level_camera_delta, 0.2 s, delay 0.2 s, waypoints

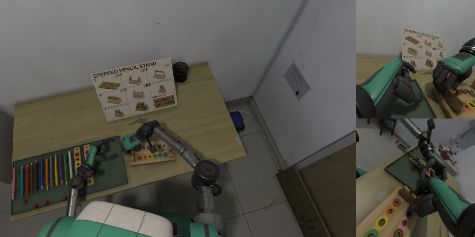R -224 1133 367, -8 100 -3, -94 -8 -33, 23, tips 15 28 124, 20 66 125, 4 65 125, -13 66 122, -28 68 109. L -333 1110 375, 71 55 45, 28 37 -89, 42, tips 15 -7 124, 15 -86 125, 6 -43 74, -10 -40 66, -21 -39 60. Base. Camera 1937, 1 90 44, 100 -1 0

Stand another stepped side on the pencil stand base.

R502496492491500499501t500500500i500500500m500500499r500500500l500500500 L500500500499500500499t500500500i500500500m500500500r500500499l499500499 B500499500
